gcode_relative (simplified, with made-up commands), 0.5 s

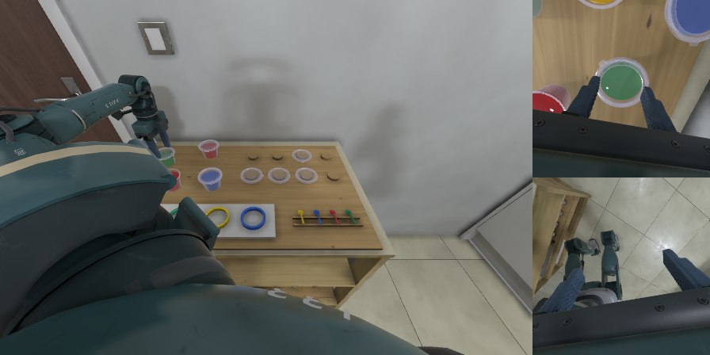R 281 -265 337, 0 0 -100, 0 -100 0, 110. L 222 718 75, -1 1 -100, 78 63 0, 58. Base. Head 45 43. Camera 88 59 462, 52 52 -68, 71 -71 0

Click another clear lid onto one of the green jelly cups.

T2 G91 G1 X0.2 Y-0.2 Z-17.5
